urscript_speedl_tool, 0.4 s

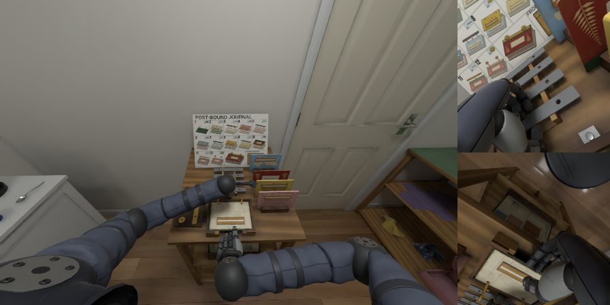R 20 566 243, 2 28 96, -4 96 -28, 13, tips 15 33 124, 21 61 125, 4 61 125, -13 61 121, -28 64 109. L 2 615 462, 0 100 5, 3 5 -100, 15, tips 17 -25 106, 17 -68 108, 6 -43 74, -10 -40 66, -21 -39 59. Base. Camera 631, 0 63 78, 100 0 0

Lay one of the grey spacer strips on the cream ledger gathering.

speedl(in_tool([0.056, -0.083, -0.011, -0.09, 0.52, 0.49]), a=5) # right
rq_move(177) # right
set_thumb([0.000, -0.014, 0.000]) # right
set_index([0.000, 0.014, 0.000]) # right
set_middle([0.000, 0.014, 0.000]) # right
set_ring([0.000, 0.016, 0.000]) # right
set_little([0.000, 0.014, 0.000]) # right
speedl(in_tool([0.000, 0.000, 0.000, 0.00, 0.00, 0.00]), a=5) # left
rq_move(239) # left
set_thumb([0.000, -0.006, 0.000]) # left
set_index([0.003, 0.012, 0.000]) # left
set_middle([0.000, 0.000, 0.000]) # left
set_ring([0.000, 0.000, 0.000]) # left
set_little([0.000, 0.000, 0.000]) # left
set_base([0.000, 0.000, 0.000])
